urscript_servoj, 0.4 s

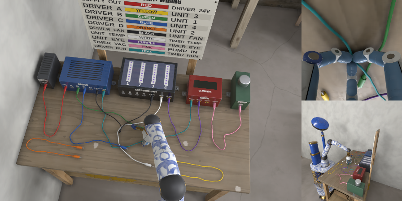R joints -11 22 8 98 -3 60 64, 496 139 2, 0 0 -100, 72 -69 0, 3, tips 0 -8 135, 8 5 135, -9 5 135. Torso joints 367. Base. Camera 45 97 1478, 41 4 -91, 12 -99 0
servoj([-0.1923, 0.3922, 0.1450, 1.7124, -0.0611, 1.0448, 1.1173])
rq_move(250)
set_thumb([0.000, -0.008, 0.135])
set_index([0.008, 0.005, 0.135])
set_middle([-0.009, 0.005, 0.135])
set_torso([0.367])
set_base([0.000, 0.000, 0.0000])

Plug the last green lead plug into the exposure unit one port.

servoj([-0.1923, 0.3816, 0.1452, 1.6970, -0.0587, 1.0708, 1.1157])
rq_move(255)
set_thumb([0.000, 0.000, 0.129])
set_index([-0.001, -0.001, 0.127])
set_middle([0.001, -0.001, 0.127])
set_base([0.000, 0.000, 0.0004])
